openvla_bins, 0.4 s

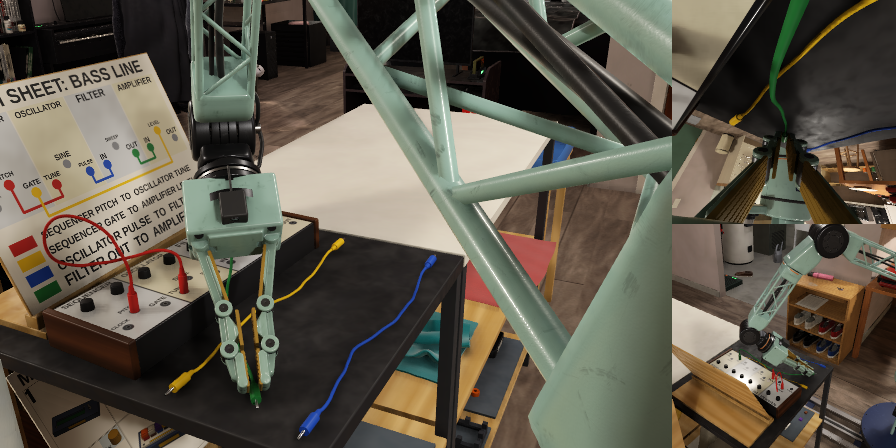R -97 168 755, 18 88 -44, 98 -10 19, 10. Camera 1298, -2 -92 -40

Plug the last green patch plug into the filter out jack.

128 105 141 139 125 147 0
